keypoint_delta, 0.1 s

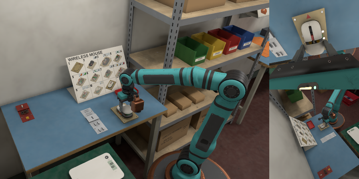R 25 966 1145, 0 100 0, 82 0 57, 64. Camera 1829, 5 58 81, 100 -8 0

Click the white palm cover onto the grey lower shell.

R500510500510500508491500493
